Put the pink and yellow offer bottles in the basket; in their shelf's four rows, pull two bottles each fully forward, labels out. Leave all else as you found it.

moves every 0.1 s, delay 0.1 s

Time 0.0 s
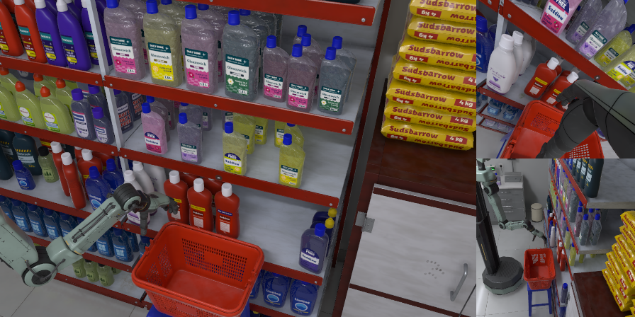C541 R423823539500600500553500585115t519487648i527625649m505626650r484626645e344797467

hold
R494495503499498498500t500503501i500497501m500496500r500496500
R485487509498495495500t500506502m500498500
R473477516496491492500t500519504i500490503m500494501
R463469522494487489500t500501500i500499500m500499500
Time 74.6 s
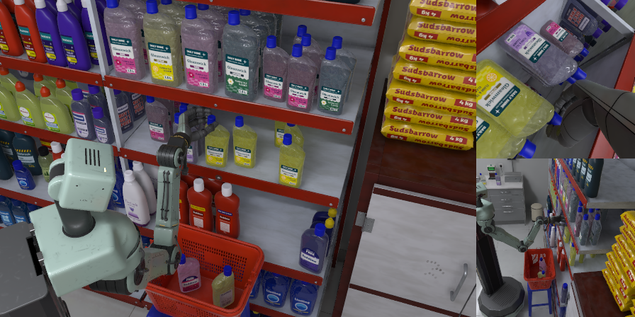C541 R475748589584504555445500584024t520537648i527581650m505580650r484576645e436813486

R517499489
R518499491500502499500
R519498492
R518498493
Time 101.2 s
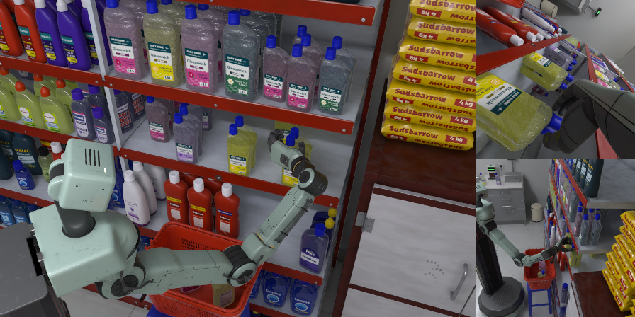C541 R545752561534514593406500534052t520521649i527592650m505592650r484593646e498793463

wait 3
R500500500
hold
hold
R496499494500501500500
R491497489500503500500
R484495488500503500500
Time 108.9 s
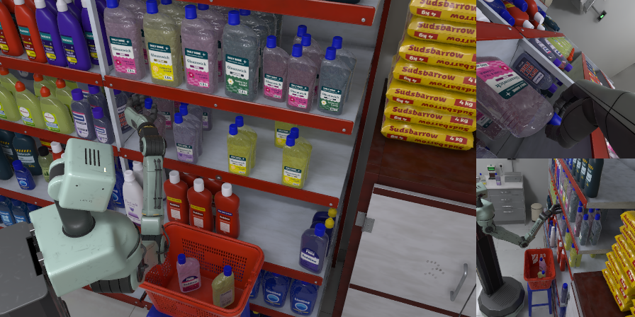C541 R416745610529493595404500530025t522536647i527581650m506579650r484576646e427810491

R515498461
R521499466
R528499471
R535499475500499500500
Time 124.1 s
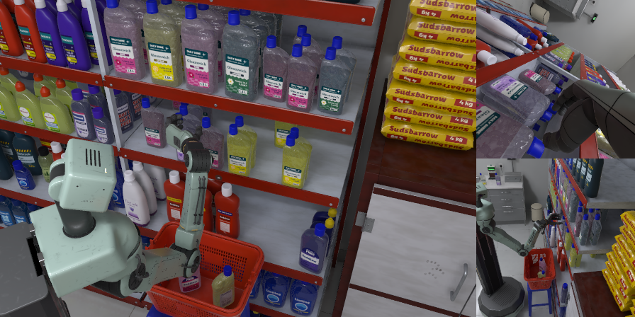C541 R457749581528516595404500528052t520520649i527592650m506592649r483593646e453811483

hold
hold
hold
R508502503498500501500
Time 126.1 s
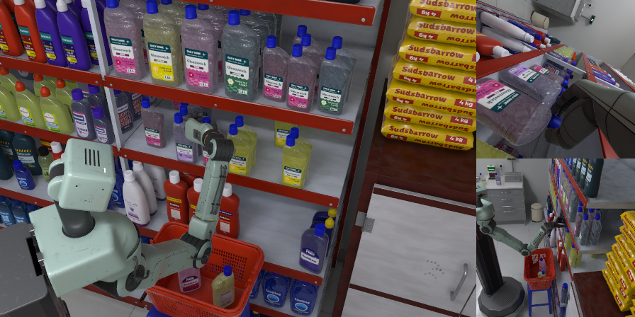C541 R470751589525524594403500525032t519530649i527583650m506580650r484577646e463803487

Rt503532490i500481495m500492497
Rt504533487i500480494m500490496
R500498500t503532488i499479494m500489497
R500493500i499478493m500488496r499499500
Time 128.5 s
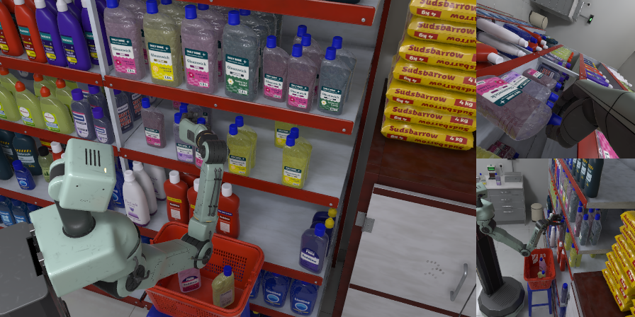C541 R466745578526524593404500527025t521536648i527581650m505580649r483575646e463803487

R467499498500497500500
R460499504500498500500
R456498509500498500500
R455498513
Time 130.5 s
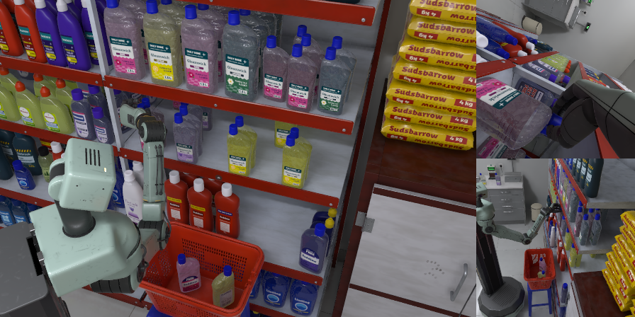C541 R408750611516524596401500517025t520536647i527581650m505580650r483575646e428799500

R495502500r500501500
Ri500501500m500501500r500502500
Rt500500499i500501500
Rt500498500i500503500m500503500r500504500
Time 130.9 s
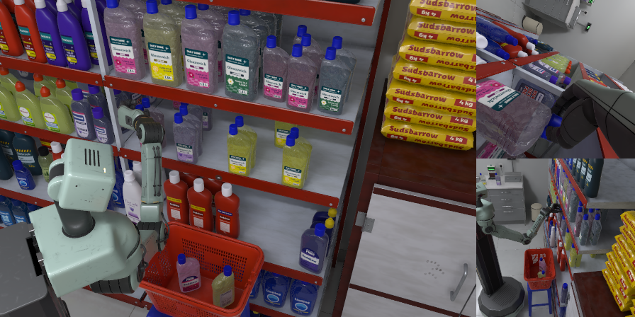C541 R406751611516524596401500517029t520534648i527583650m505582650r483577646e426800499

Rt500491500i500507499m500507499r500508500
Rt500486501i500510500m500510500r500513500
R500500500t500489501m500507500r500512500
Ri500503501
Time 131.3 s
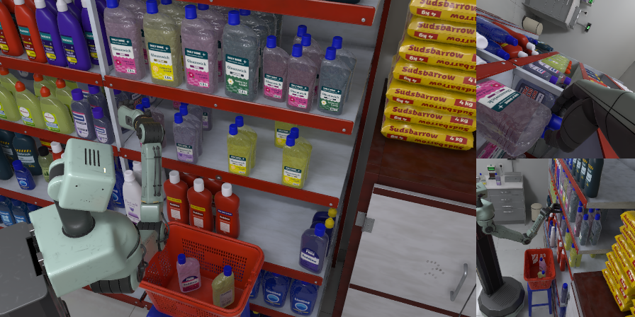C541 R406751611516524596401500517048t519524648i527591650m505590650r483587646e426800499

Ri500499500
hold
Ri500499500
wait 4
R500500500
hold
hold
R497497493500504500500
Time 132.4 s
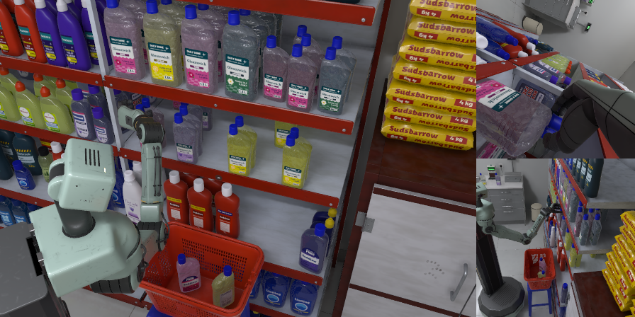C541 R406751611516524596401500517052t519520649i527591650m505592650r483592646e426800499

R494494484501509500500
R491491474502514499500
R490490467502518499500
R493492464502521499500
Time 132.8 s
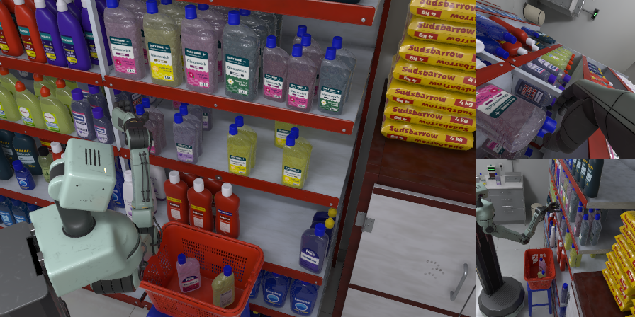C541 R404749603531522592405500532052t519520649i527591650m505592650r483592646e421803497

R498495463502521499500
R500497463502521499500
R501499464502522499500
R500498463502522498500
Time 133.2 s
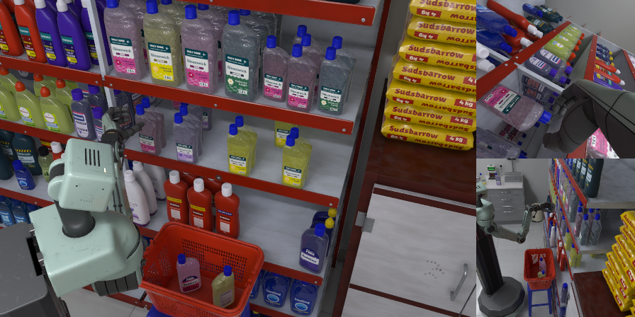C541 R404747586558519579420500560052t519520649i527591650m505592650r483592646e407808490

R500498462501522498500
R500499463501522498500
R501499463501522498500
R501499462501523498500
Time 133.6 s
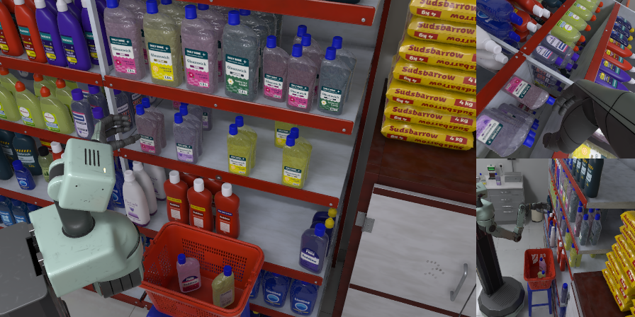C541 R406746569581515557443500582052t519520649i527591650m505592650r483592646e394811483

R501500466501521498500
R500500474501516498500
R500501484500510498500
R501501494
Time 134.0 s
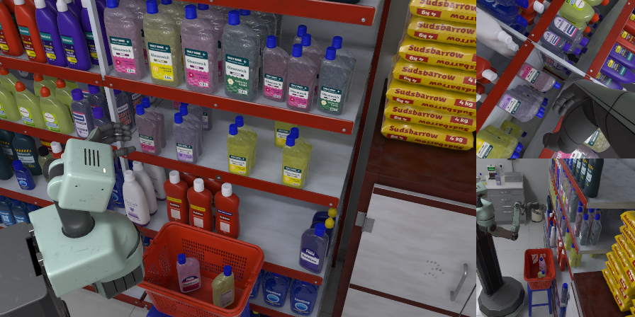C541 R406746554593512534466499594052t519520649i527591650m505592650r483592646e385811477

R501500499
R500500500500501500500
hold
hold
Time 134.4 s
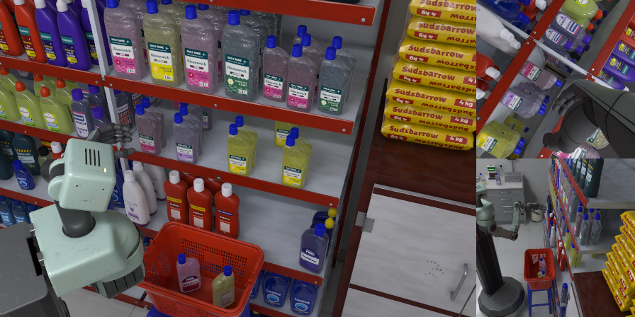C541 R407746553594512531469500595052t519520649i527591650m505592650r483592646e384811476

hold
hold
hold
hold
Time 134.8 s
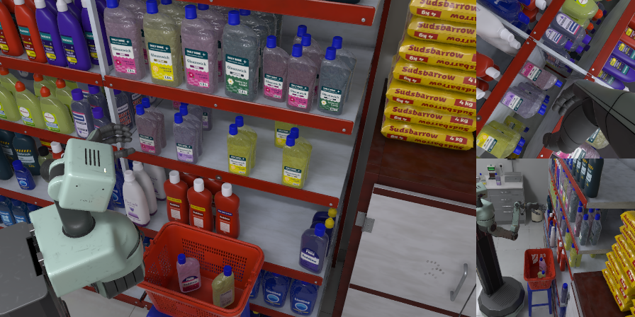C541 R407746553594512531469500595052t519520649i527591650m505592650r483592646e384811476

hold
hold
hold
hold
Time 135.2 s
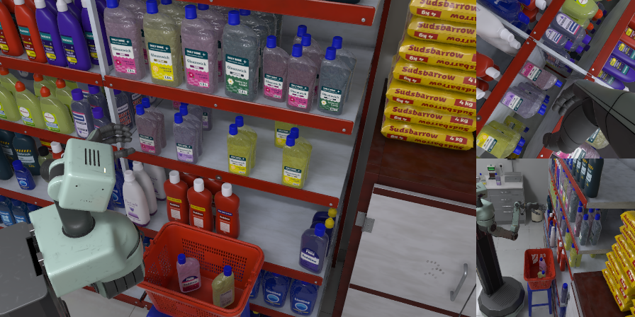C541 R407746553594512531469500595052t519520649i527591650m505592650r483592646e384811476

done
